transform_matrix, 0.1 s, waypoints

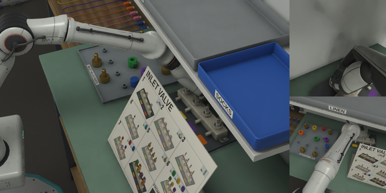R 852 2 63, 30 30 -91, 74 -67 3, 1, tips 23 50 176, 23 81 179, 9 64 89, -14 61 79, -32 59 72. Base. Camera 407 -1131 1130, 14 72 -68, 98 -22 -3
matrix: 0.597 0.744 0.301 0.852 0.682 -0.668 0.298 0.002 0.423 0.028 -0.906 0.063; gripper: 0.001; thumb: 0.023 0.050 0.176; index: 0.023 0.081 0.179; middle: 0.009 0.064 0.089; ring: -0.014 0.061 0.079; little: -0.032 0.059 0.072
base: 0.000 0.000 0.000

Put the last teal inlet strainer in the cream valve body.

matrix: 0.594 0.747 0.299 0.848 0.685 -0.665 0.299 0.009 0.422 0.027 -0.906 0.074; gripper: 0.028; thumb: 0.021 0.031 0.176; index: 0.021 0.101 0.177; middle: 0.009 0.063 0.097; ring: -0.014 0.058 0.087; little: -0.030 0.057 0.079
